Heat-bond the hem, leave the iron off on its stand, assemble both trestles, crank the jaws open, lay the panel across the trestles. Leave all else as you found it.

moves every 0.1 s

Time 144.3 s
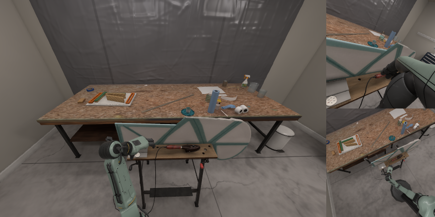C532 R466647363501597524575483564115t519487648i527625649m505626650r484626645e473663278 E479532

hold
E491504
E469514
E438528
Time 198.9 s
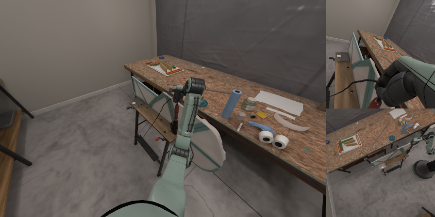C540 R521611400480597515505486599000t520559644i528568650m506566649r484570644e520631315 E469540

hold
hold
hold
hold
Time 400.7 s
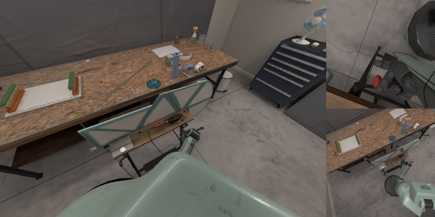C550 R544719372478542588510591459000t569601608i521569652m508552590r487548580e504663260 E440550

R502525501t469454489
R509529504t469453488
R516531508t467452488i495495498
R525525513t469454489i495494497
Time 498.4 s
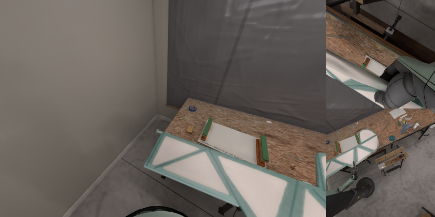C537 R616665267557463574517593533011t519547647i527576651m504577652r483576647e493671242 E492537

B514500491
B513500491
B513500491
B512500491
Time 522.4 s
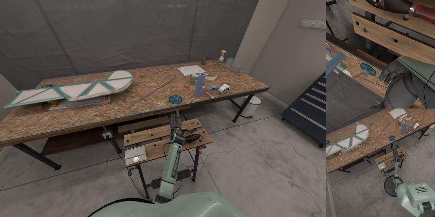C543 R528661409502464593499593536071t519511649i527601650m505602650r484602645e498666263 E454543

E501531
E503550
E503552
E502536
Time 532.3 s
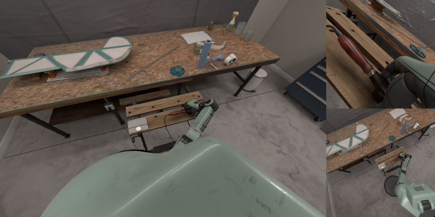C556 R557706381494600500449497586062t520517649i527596650m505601650r484595646e528645289 E455556

Rt500504500r500501500
Rt500504500r500502500
Rt500504500
Rt500503500
Rt500503500
Rt500503500
hold
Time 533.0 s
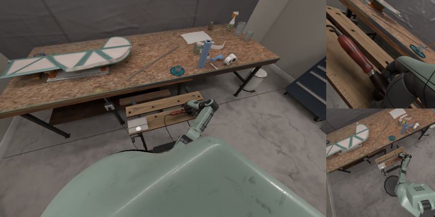C556 R557706381494600499449497586056t520524649i527598650m505601650r484597646e528645289 E455556

Rt500502500
Rt500502500
Rt500502500
Rt500502500
Rt500502500
Rt499502500
Rt499502500
Rt500502500
Rt500502500
Rt500503499i500497500m500498500r500499500
Rt500504499i500496500
Rm500498500
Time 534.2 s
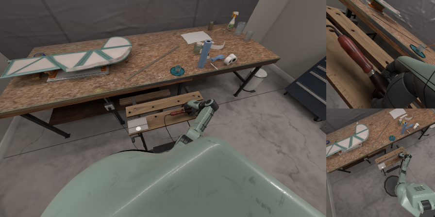C556 R557706381494600499449497586048t520530648i527595650m505599650r484596646e528645289 E455556

Rt500505499i500496500m500498500r500499500
Rt501506499
Rt501507499i500496500m500498500r500498500
Rt501509498i500495499m500497499
Rt501510498i499494499
Rt501511498m500496500r500498500
R500499500t501512498
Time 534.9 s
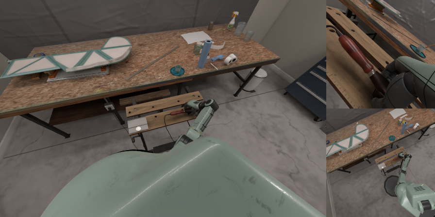C556 R557706381494600499449497586046t520531648i527594650m505599650r484595646e528645289 E455556

R499494499t501513497i499494499
R497489498t501514496i499493499m501495499r500497499
R496485498t501514497i500494500m501493499
R497484499t500515496m501492498
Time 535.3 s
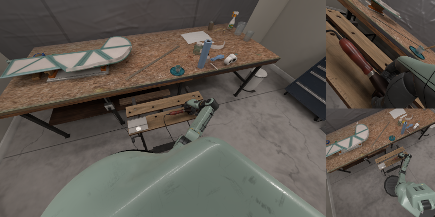C556 R556702380494600499449497586043t520532648i527590650m505599650r483595645e527646288 E455556

R498484499
R498488499t500518495i499494499m500491498
R499493499500500500500
Rt500520495i500493499r501496500
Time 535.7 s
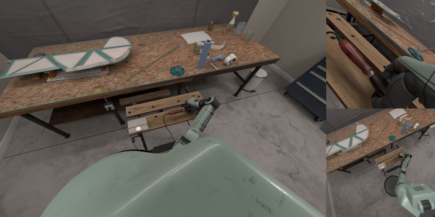C556 R555698379494600499449498586042t520532648i527590650m504599650r483594645e526646288 E455556

R500498500t501521494i500492499m501491499
hold
Rt501523493i499491498m501490498
hold
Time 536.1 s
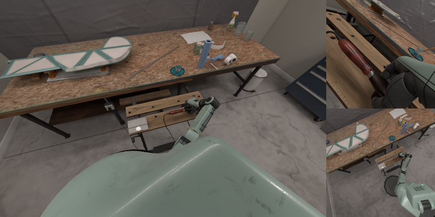C556 R555698379494600499449498586042t520533648i527589650m505598650r484594645e526646288 E455556

Rt501525492m501489498
R494493498
R486487496500500501500t501527491i500490498r500495499
R479481494
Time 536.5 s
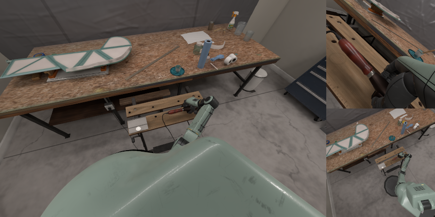C556 R551695378494600499449497586042t520533648i527589649m505598650r484594645e525648286 E455556

R475478492500500501500t501529490i500489498m501488498
R473476492
R473476492500500502500t501531489i499488498
R473476493
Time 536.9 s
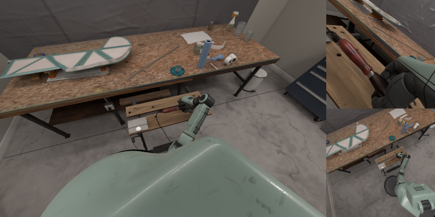C556 R540684375493600500449496586041t520533648i527589649m505598650r484594645e519652283 E455556

R473476493
R473477492499500502500
R473476492
R474476492500499502500t501532489i500487498m500487498
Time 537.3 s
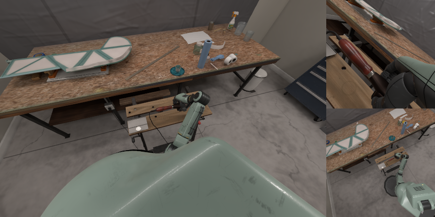C556 R528675372492600500449496586041t520533648i527589649m505598650r484594645e514654280 E455556

R474476493500499502500
R473477493
R471479492499500502500
R470483491
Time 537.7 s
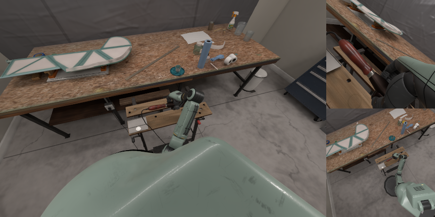C556 R515665368490600499449495586041t520533648i527589650m504598650r484594645e510655279 E455556

R469486491500500502500
R468490492
R468495491
R468499491500501501500
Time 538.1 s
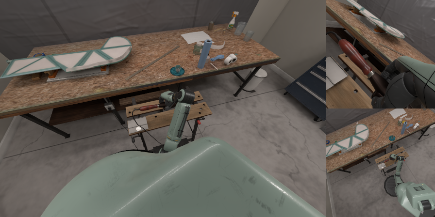C556 R501663365489599500449495586041t520533648i527589650m504598650r484594645e504657276 E455556

R468502492
R468504492
R468506491
R468507492500501501500
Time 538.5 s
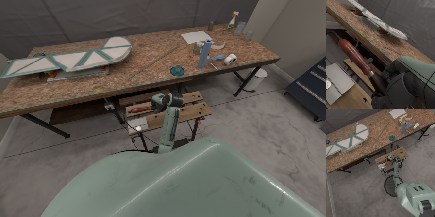C556 R487665361489599500450495586041t520533648i527589650m504598650r484594645e498660270 E455556

R468507492
R469507492t500532488m501487497r501495500
R469508492
R470510492500501501500
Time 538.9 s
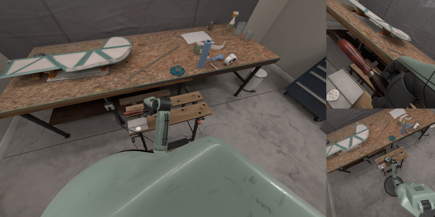C556 R473670358489599499451495587041t520533648i527589650m505598650r484595645e493662264 E455556

R471511492
R474511493
R476511494
R477511494501501500500
